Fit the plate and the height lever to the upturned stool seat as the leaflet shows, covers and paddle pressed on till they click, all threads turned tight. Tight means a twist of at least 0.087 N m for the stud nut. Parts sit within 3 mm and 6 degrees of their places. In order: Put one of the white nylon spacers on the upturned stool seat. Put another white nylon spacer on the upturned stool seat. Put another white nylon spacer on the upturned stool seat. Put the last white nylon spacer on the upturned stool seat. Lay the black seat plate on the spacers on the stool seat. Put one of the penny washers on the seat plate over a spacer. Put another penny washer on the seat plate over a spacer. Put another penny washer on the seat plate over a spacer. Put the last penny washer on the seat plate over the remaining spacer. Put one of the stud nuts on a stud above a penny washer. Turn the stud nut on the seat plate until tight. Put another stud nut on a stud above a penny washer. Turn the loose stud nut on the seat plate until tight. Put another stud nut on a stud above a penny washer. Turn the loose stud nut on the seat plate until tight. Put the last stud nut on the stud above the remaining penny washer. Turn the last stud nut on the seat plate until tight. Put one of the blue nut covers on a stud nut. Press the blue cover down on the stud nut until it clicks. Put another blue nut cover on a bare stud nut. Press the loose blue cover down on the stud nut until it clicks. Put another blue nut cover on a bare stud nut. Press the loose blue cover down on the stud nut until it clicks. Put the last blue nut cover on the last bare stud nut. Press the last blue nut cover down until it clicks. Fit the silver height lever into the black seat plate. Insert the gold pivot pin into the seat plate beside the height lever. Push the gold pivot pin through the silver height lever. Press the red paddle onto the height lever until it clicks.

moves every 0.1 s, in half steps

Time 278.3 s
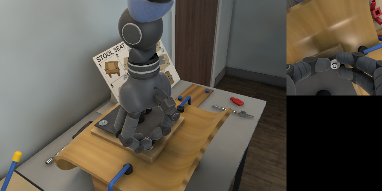C533 R497599354500600500413499451010t500483659i515513659m485517661e570477428

R508496502498404499500t500500499
R507498504498404499500e508492498
R504498505500406500500
R503496502500408500500
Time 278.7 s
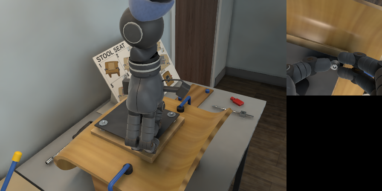C533 R498599355500600499474499403011t500483658i515515660m485516660e572474427

R502496504500408500500
R501496505500408500500
R501498505500408500500
R501496503500410500500e499512509
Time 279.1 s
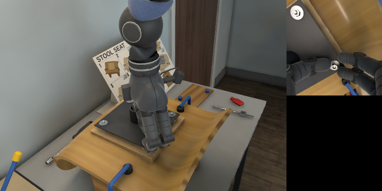C533 R498599357501600500541499409011t500483658i515515660m485516660e573472425

R499496502500408500500
R498498503500408500500
R496498502500406500500
R496496500498404499500
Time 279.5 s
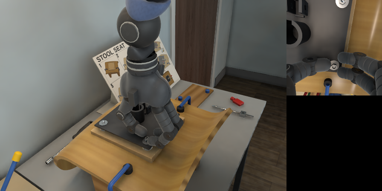C533 R497599358501600500590499457011t500483658i515515660m485516660e572472425

R497496501500404500500
R498496499499404502500
R498498496497404501500
R497498498500404500500
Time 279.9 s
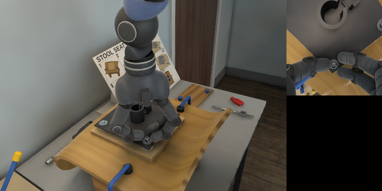C533 R496599358501600500596500527011t500483658i515515660m485516660e572469423

R498498496500404500500
R497496494500402500500e497482485
R498496492500402500500
R500496493500404500500
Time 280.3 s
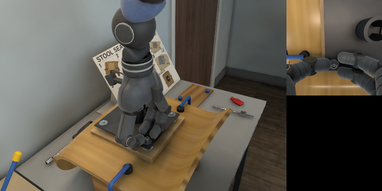C533 R495599357500600501554499584011t500483658i515515660m485516660e571464418

R501496494498404499500
R501496494498404499500
R502498492497404501500
R505498491497408501500
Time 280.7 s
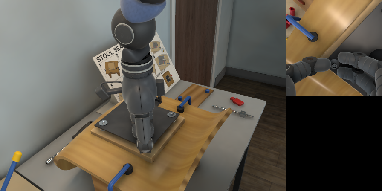C533 R495599355500600500485500599011t500483658i515515660m485516660e571461416

R505496496500440500500
R502496497500476500500
hold
hold
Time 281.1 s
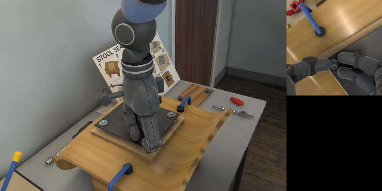C533 R495599355500600500466500594011t500483658i515515660m485516660e571460415

Rt500503500i500497500m500497500
Rt500505500i500495500m500495500
Rt500505500m500495500
Rt500504500i500495500m500495500
